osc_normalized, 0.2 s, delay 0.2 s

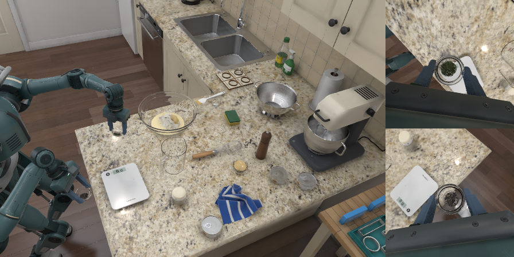R 448 -326 226, 49 -12 -86, -24 -97 0, 57. L 543 37 185, -4 -8 -100, 92 -40 0, 57. Base. Camera 733 -1019 1240, 10 70 -70, 99 -9 5

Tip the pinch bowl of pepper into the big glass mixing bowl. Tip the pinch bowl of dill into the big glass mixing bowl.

[0.000, 0.000, 0.000, 0.000, 0.000, 0.000, 0.14, 0.000, 0.000, 0.000, 0.000, 0.000, 0.000, 0.13, -0.057, 0.160, -0.044]
